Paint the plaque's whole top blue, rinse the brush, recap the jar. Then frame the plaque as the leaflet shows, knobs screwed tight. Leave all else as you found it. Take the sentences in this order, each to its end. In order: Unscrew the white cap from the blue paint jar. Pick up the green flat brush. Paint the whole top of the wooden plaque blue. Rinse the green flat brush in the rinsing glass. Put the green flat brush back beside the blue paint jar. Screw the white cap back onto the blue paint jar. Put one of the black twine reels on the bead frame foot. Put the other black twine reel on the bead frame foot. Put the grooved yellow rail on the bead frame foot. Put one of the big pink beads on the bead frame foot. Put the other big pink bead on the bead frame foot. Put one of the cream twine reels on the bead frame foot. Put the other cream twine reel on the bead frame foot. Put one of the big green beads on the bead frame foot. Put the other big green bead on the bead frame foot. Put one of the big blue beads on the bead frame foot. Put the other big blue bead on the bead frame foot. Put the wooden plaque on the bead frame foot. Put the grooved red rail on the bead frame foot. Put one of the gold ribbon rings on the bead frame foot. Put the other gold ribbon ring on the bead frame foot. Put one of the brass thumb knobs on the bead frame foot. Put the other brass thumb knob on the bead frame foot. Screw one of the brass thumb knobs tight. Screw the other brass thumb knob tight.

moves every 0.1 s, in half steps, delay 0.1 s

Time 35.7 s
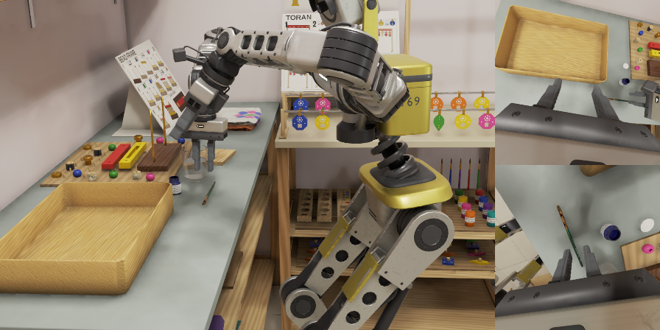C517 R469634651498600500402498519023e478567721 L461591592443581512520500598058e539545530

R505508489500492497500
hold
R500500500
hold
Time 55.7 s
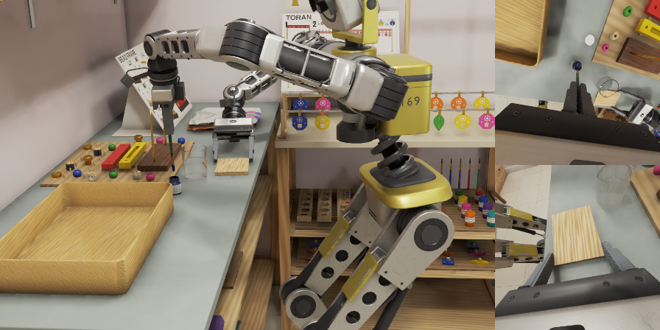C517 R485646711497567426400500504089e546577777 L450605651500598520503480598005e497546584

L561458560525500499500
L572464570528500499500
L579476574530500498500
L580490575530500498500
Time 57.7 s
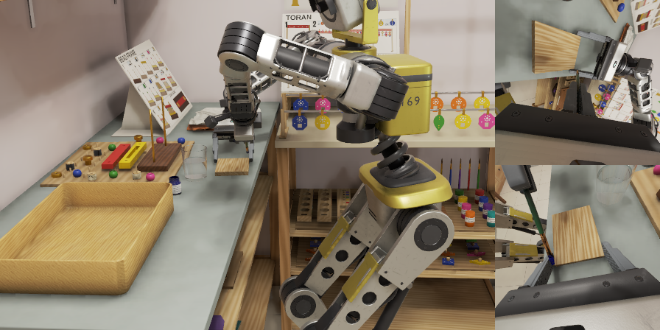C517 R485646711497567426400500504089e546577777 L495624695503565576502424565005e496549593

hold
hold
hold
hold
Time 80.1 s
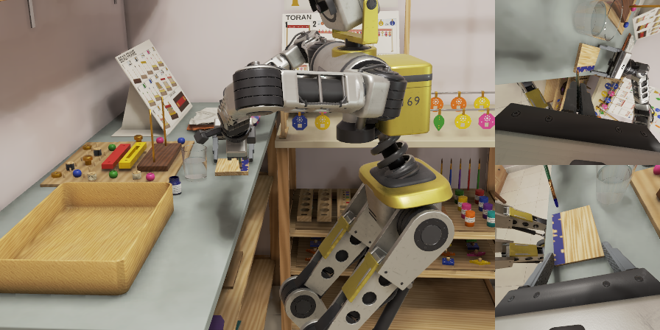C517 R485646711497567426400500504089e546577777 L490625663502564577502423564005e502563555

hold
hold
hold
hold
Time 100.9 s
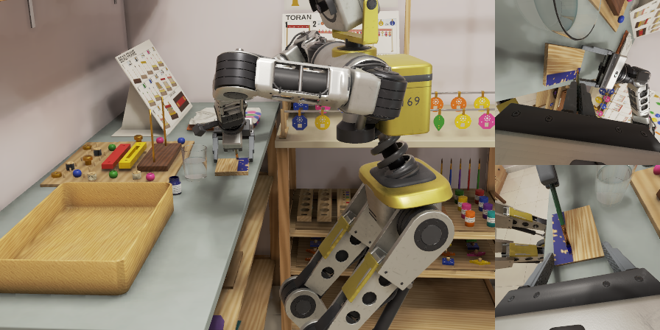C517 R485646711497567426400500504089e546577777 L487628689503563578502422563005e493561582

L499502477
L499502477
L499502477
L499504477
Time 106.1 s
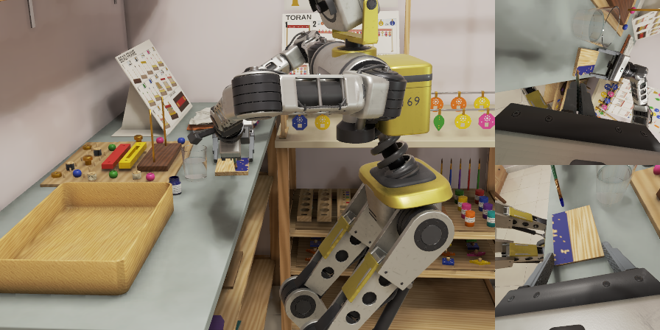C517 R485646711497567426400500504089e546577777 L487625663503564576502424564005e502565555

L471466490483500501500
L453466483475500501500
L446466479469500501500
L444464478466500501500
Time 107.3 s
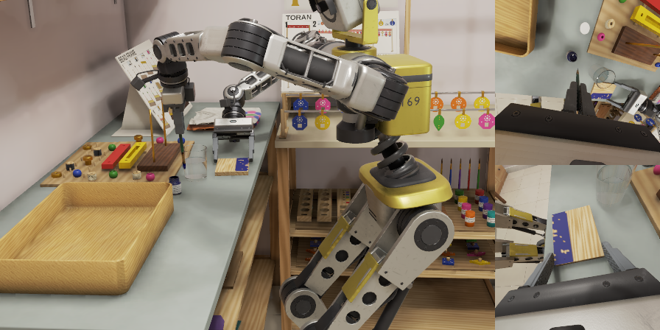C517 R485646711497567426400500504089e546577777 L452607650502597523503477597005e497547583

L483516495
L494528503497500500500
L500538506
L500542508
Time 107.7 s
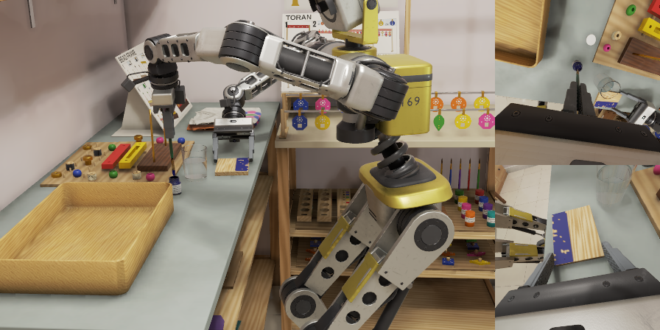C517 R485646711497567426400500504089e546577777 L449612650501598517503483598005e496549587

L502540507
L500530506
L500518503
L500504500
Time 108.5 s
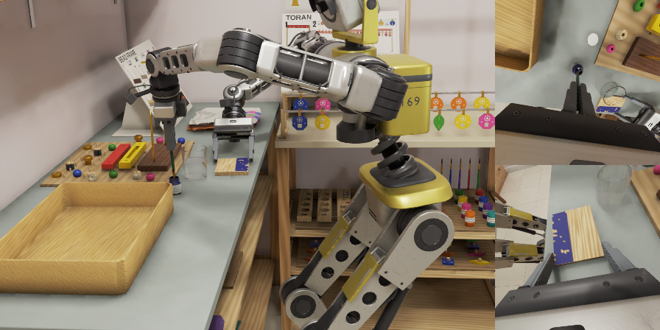C517 R485646711497567426400500504089e546577777 L449615651501598517503483598005e495550587

L501460493
L501466496
L509470508506500500500
L519472523511500500500
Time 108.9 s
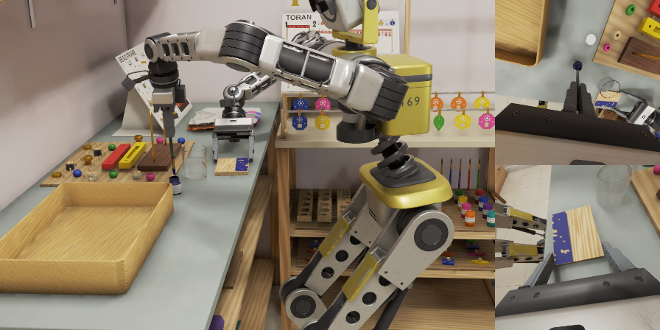C517 R485646711497567426400500504089e546577777 L450606650501598518503482598005e497547585

L537466543517500499500
L552460559524500498500
L562464569528500499500
L568476574531500499500
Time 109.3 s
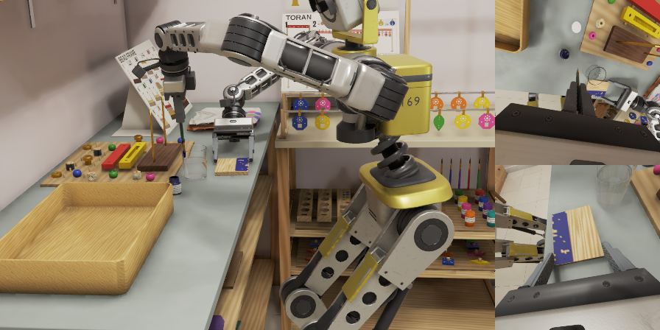C517 R485646711497567426400500504089e546577777 L459599660501595533503467594005e499544582

L569492578531500499500
L569508578531500499500
L562534571531502499500e493516496
L553556560534502499500
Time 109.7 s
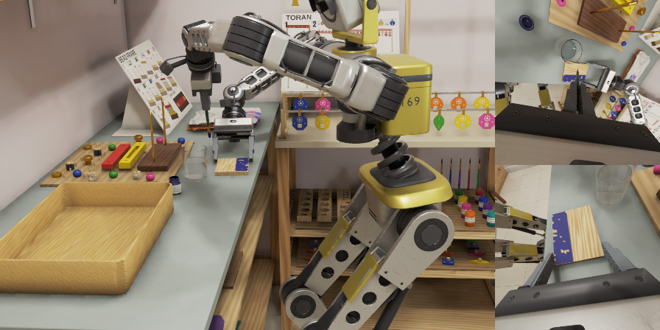C517 R485646711497567426400500504089e546577777 L474598677502584554503446584005e498545580

L541574550531500499500
L534582540528498499500
L530580539525500499500
L522570537520500499500
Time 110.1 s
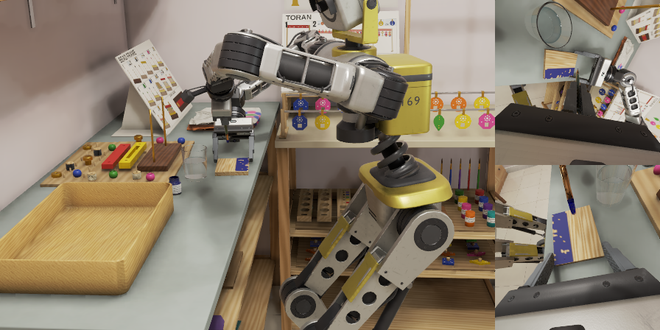C517 R485646711497567426400500504089e546577777 L483614688503570571502429570005e494556582

L514550535511500500500
L507532531
L502516515
L499504504
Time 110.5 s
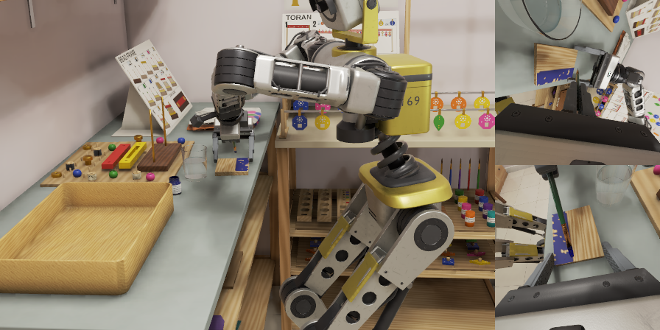C517 R485646711497567426400500504089e546577777 L486624695503564576502423564005e492560588

hold
L500500500
hold
hold
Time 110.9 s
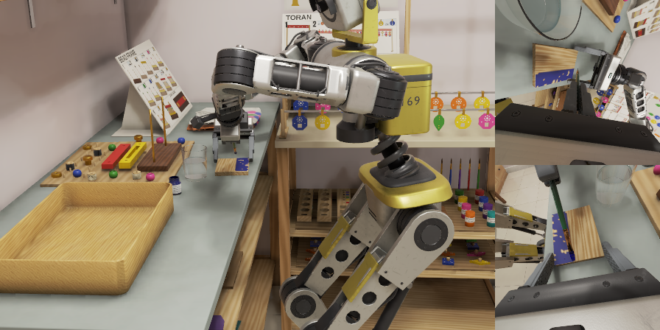C517 R485646711497567426400500504089e546577777 L486624695503564576502424564005e492560588

hold
hold
hold
hold
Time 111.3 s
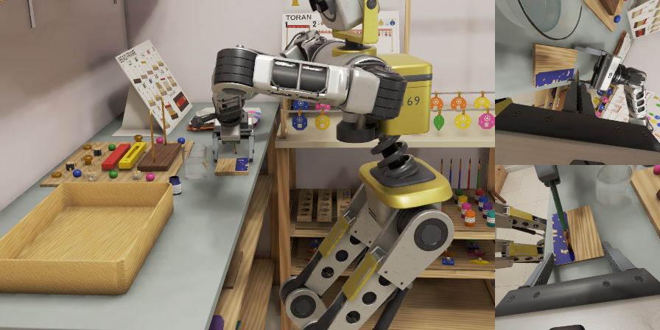C517 R485646711497567426400500504089e546577777 L486624695503565576502424565005e492560588

hold
hold
hold
hold
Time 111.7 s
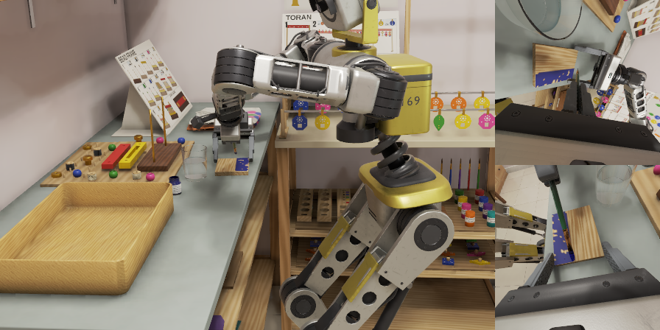C517 R485646711497567426400500504089e546577777 L486624695503565576502424565005e492560588

hold
hold
hold
hold
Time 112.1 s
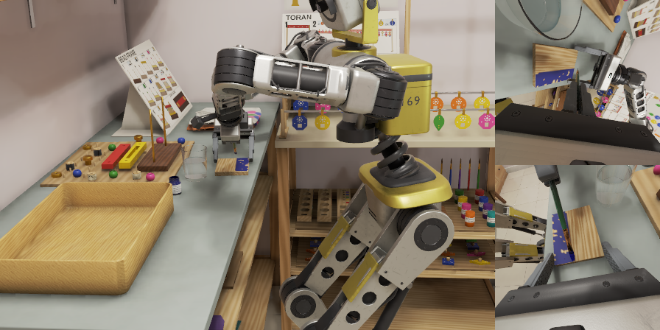C517 R485646711497567426400500504089e546577777 L486624695503565576502424565005e492560588

hold
hold
hold
hold
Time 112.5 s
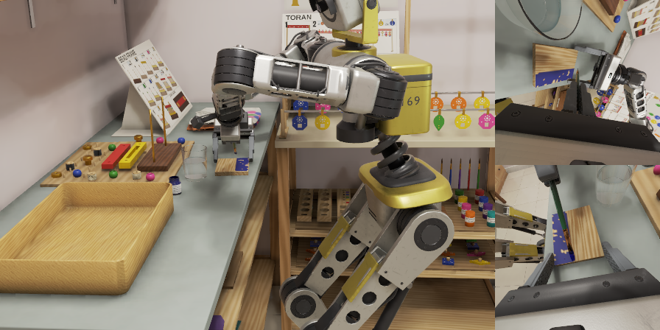C517 R485646711497567426400500504089e546577777 L486624695503565576502424565005e492560588

hold
hold
hold
hold
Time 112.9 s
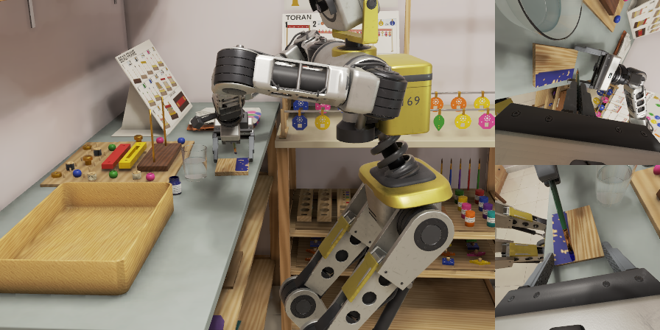C517 R485646711497567426400500504089e546577777 L486624695503565576502424565005e492560588

hold
hold
hold
hold
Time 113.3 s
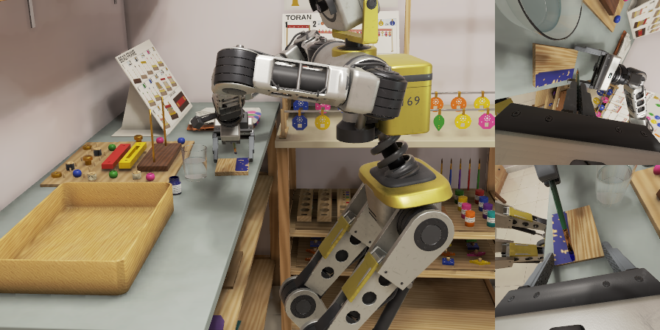C517 R485646711497567426400500504089e546577777 L486624695503565576502424565005e492560588

hold
hold
hold
hold
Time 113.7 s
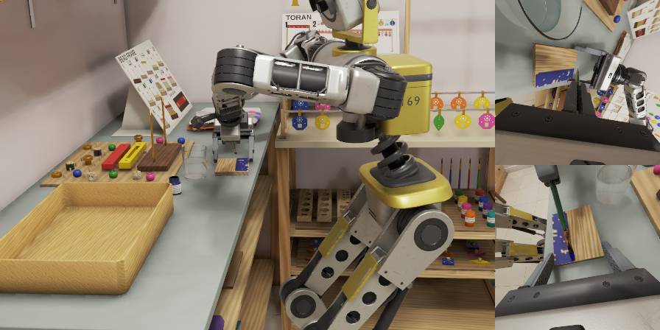C517 R485646711497567426400500504089e546577777 L486624695503565576502424565005e492560588

hold
hold
hold
hold
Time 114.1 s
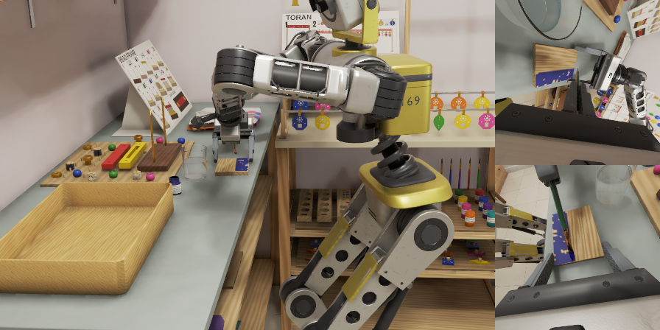C517 R485646711497567426400500504089e546577777 L486624695503565576502424565005e492560588

hold
hold
hold
hold
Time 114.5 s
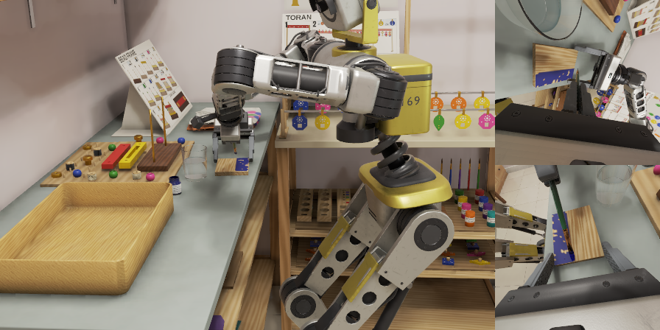C517 R485646711497567426400500504089e546577777 L486624695503565576502424565005e492560588

hold
hold
hold
hold
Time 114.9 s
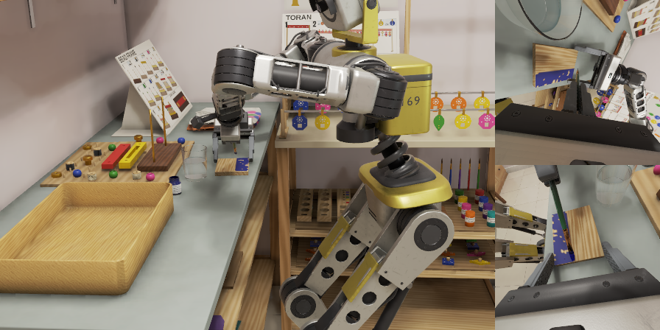C517 R485646711497567426400500504089e546577777 L486624695503565576502424565005e492560588

hold
hold
hold
hold
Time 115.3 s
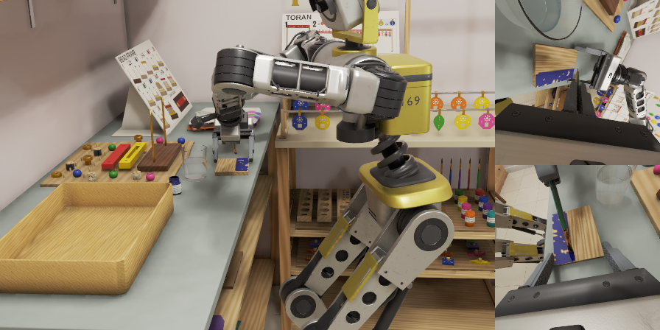C517 R485646711497567426400500504089e546577777 L486624695503565576502424565005e492560588

hold
hold
hold
hold
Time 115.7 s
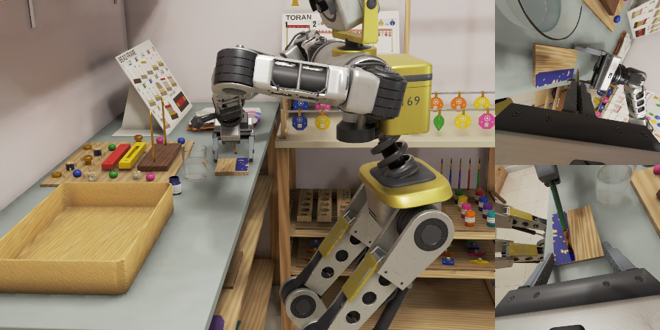C517 R485646711497567426400500504089e546577777 L486624695503565576502424565005e492560588

hold
hold
hold
hold
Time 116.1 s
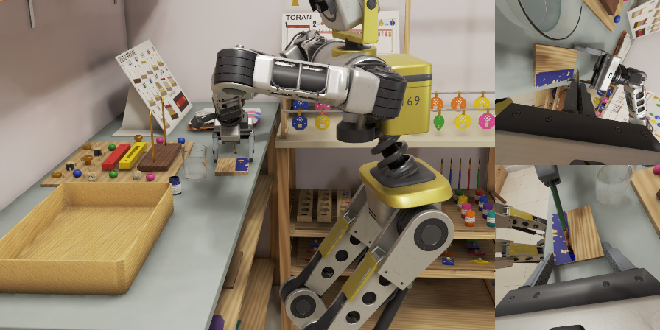C517 R485646711497567426400500504089e546577777 L486624695503565576502424565005e492560588

hold
hold
L500508500501500501500
L500514500
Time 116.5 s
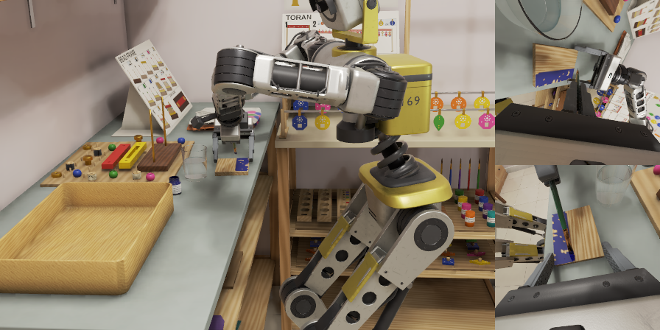C517 R485646711497567426400500504089e546577777 L486624695503564576502423564005e492560588

L500516500
L499516499
L498510496
L500504492
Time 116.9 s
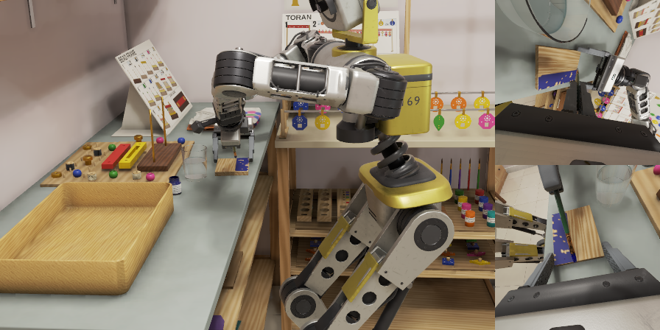C517 R485646711497567426400500504089e546577777 L486628695503564577502423563005e492562588

L499502483
L499502477
L498502476
L499502477
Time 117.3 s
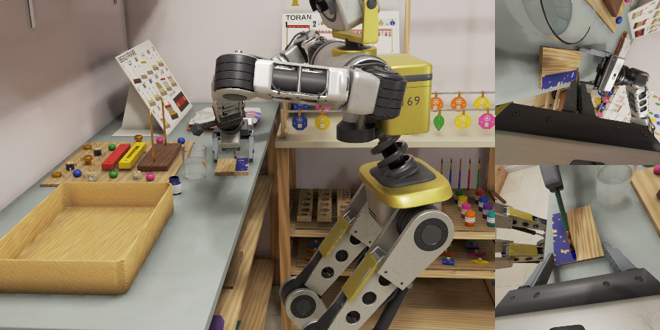C517 R485646711497567426400500504089e546577777 L486628691503563578502422562005e492563584

L501502479
L499504477
L499504477
L499504477
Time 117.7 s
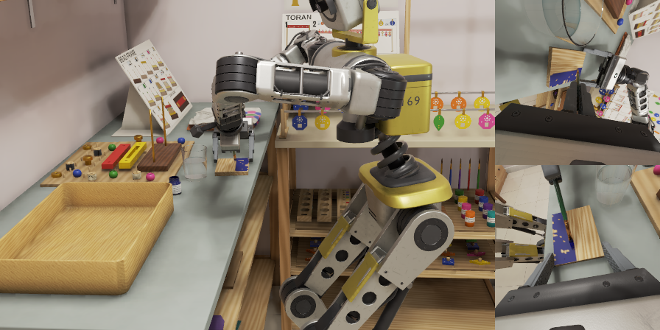C517 R485646711497567426400500504089e546577777 L486628687503563578502422563005e493563579

L499504477
L499504477
L499502477
L499502477
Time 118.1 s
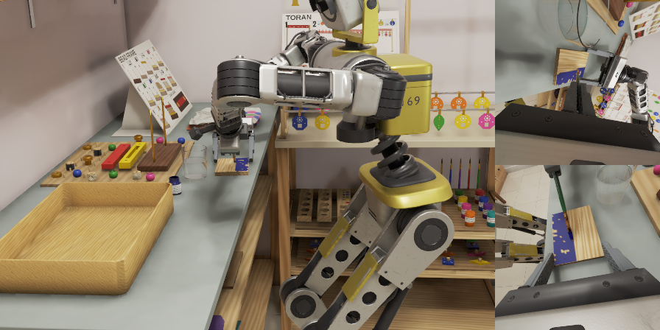C517 R485646711497567426400500504089e546577777 L486628682503562578502422562005e494564574

L498502479494500500500
L498504479
L499504477
L499504477
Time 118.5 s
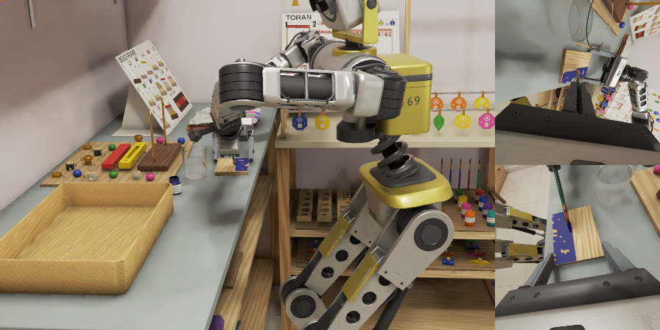C517 R485646711497567426400500504089e546577777 L485628678503563578502422563005e495565569

L499502477
L499504477
L499504477
L499504477
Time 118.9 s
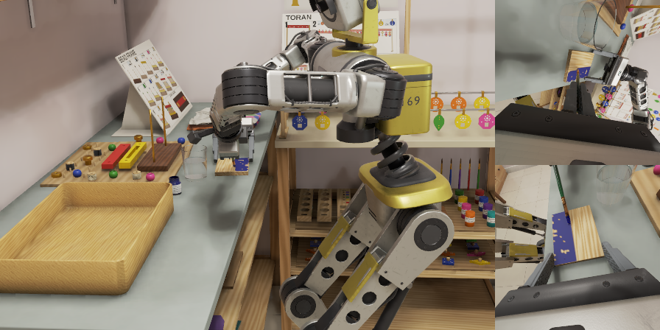C517 R485646711497567426400500504089e546577777 L485628673503563578502422563005e497566564

L498504476
L498502476
L498502479
L498502479
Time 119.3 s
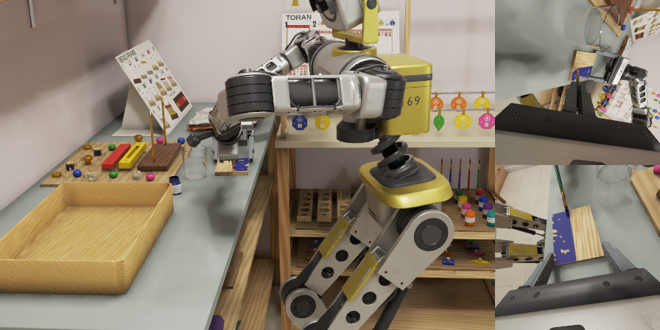C517 R485646711497567426400500504089e546577777 L485628668503563578502422563005e499567560

L499504477
L499502477
L498494485
L497484494
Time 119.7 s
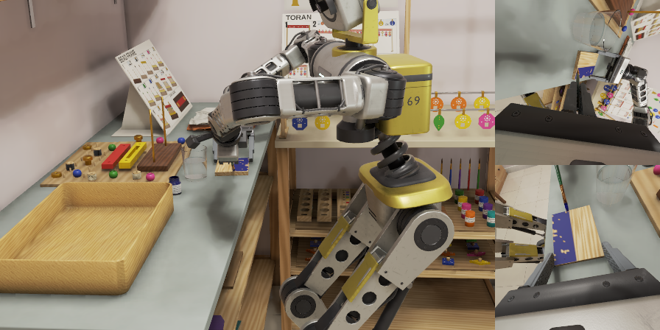C517 R485646711497567426400500504089e546577777 L485628664503563577502423563005e501567556

L499484513
L500494530
L499500551
L498502567
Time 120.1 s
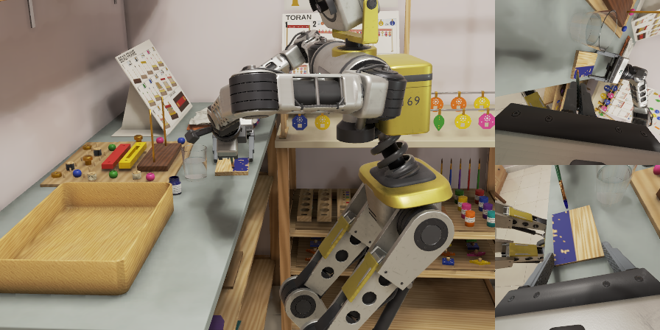C517 R485646711497567426400500504089e546577777 L485625670503564576502424564005e498565562

L498502578
L497500585
L497500582
L498502572
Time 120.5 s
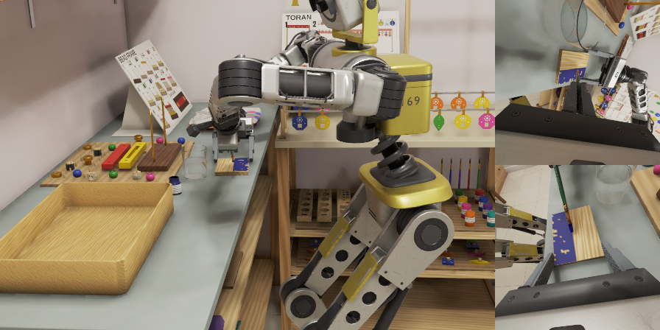C517 R485646711497567426400500504089e546577777 L485626686503565576502424565005e493562580

L499508548
L499514524
L500510506
L500506494
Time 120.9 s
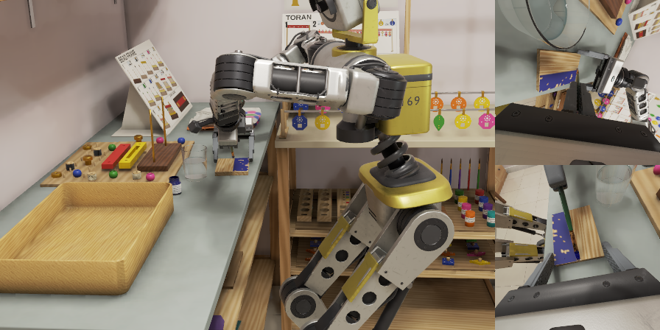C517 R485646711497567426400500504089e546577777 L484628695503564577502423564005e492563587

L498504485
L499502477
L499504475
L498504476
